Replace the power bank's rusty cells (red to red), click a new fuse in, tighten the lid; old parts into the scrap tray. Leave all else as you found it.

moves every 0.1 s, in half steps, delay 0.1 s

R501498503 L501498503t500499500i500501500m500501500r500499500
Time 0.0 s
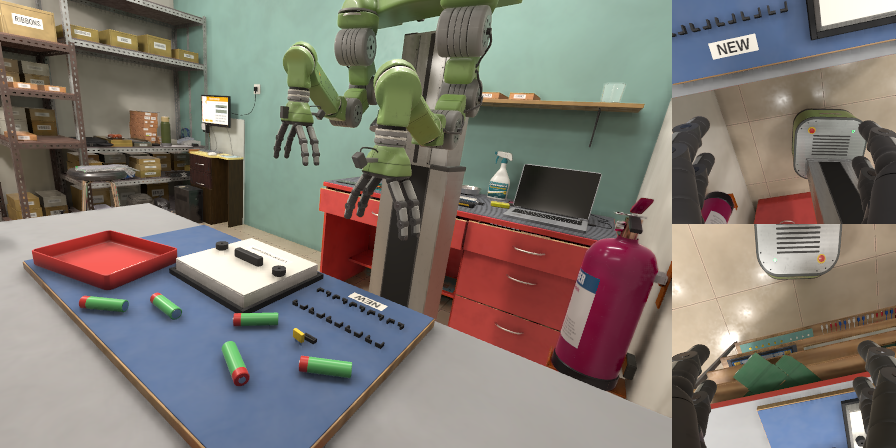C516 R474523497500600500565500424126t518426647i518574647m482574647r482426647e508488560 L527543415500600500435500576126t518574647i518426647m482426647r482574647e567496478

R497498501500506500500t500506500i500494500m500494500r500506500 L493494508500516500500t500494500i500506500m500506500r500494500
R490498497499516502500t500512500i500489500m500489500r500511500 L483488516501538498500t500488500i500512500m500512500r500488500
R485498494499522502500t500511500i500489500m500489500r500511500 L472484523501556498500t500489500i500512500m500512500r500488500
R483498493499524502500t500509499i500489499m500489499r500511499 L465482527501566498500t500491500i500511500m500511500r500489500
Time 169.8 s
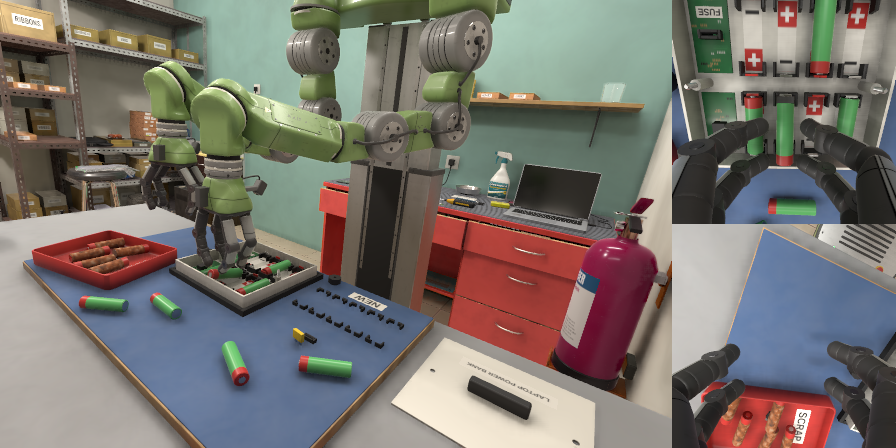C516 R414549438500600500598500479076t518454646i518546647m482546647r482454647e463515491 L456559390500600500580500440027t519521647i518478647m482479647r482520647e523502430

hold
L501500498
L501500498
hold
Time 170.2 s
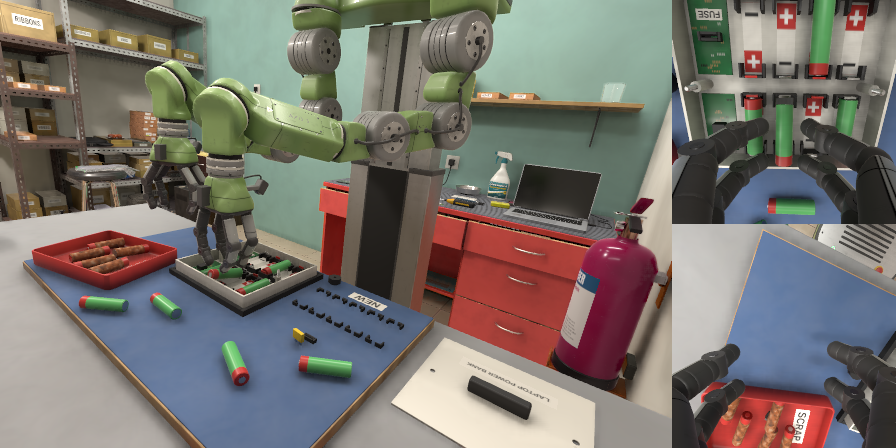C516 R415549438500600500598500479076t518454646i518546647m482546647r482454647e463515491 L457559391500600500580500440027t519522647i518479647m482478647r482521647e523502430

hold
L501494498t500496500i500504500m500504500r500497500
L499494497t500494500i500506500m500506500r500494500
L499496497t500493500
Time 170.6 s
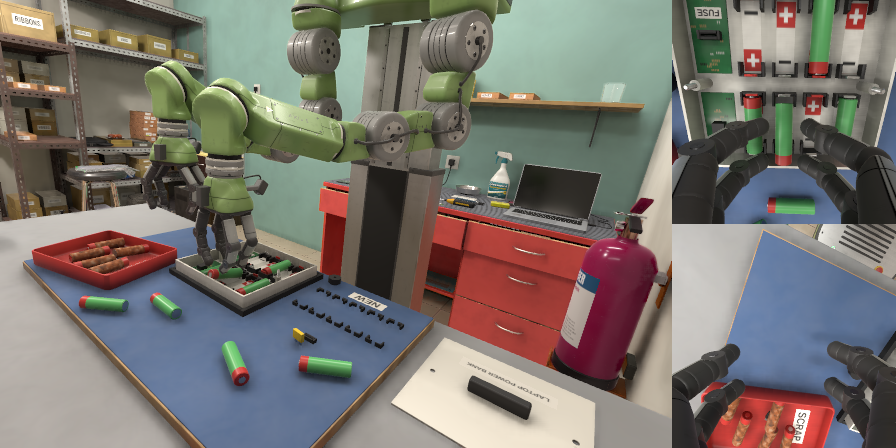C516 R415549438500600500598500479076t518454646i518546647m482546647r482454647e463515491 L457559390500600500580500440026t519521647i518479647m482479647r482521647e523502430

L499498497t500494500i500506500m500506500r500494500
Lt500494500i500506500m500506500r500494500
L502500501t500494500i500506500m500506500r500494500
L504502502t500494499i500506499m500506499r500494499
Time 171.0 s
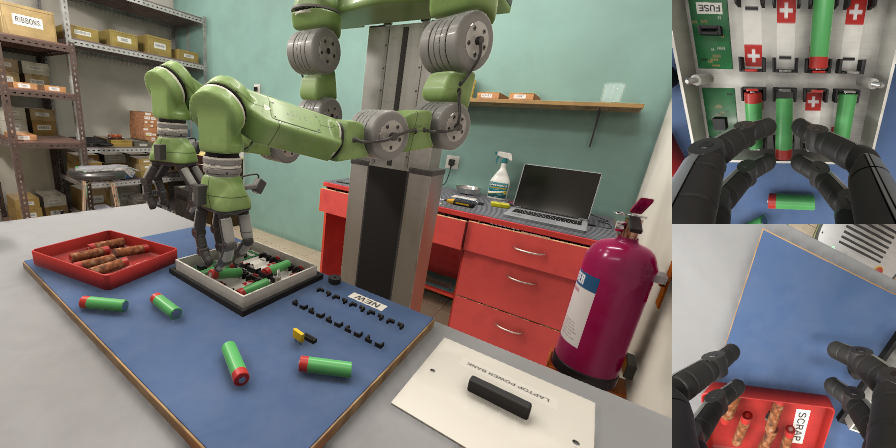C516 R415549438500600500598500479076t518454646i518546647m482546647r482454647e463515491 L456558389500600500580500440011t519513647i518486647m482486647r482514647e522501429

L504504502t500494499i500506499m500506499r500494499
L504506502t500495500i500506500m500506500r500494500
L504508502m500505500
L506512506t500495497i500508496m500508496r500492496
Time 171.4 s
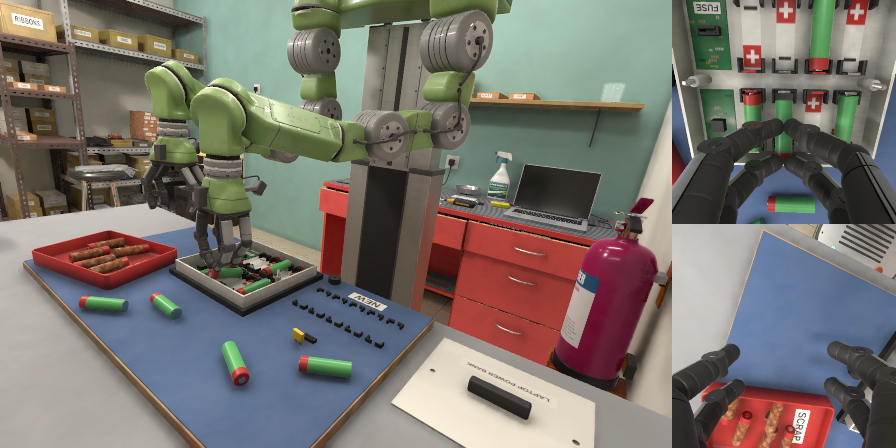C516 R415549438500600500598500479076t518454646i518546647m482546647r482454647e463515491 L456559390499600500580500440000t519506647i518492647m482492647r482508647e523502429

L509518509501500498500t500497498i500504497m500505497r500496497
L510524510t500498498
L510526510m500505498
L510532510
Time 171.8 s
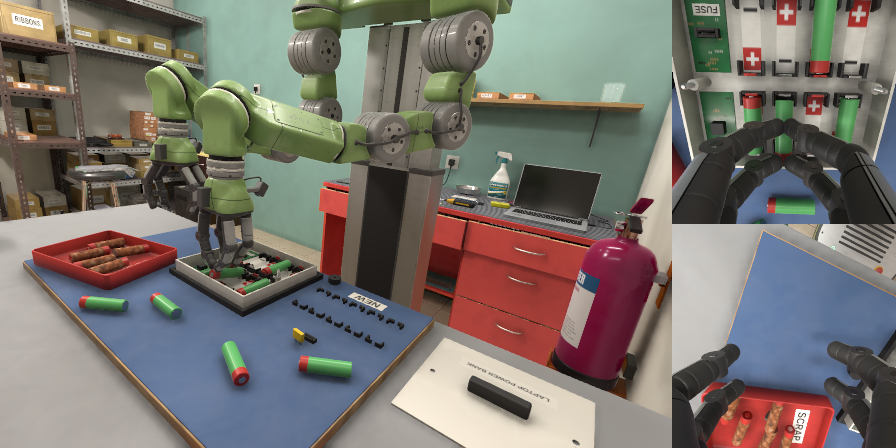C516 R415549438500600499598500479076t518454646i518546647m482546647r482454647e463515491 L457560390499600499580500440000t519506646i518493646m482492646r482508646e524502430

L510536510
L508536507
L505534503
L506534501
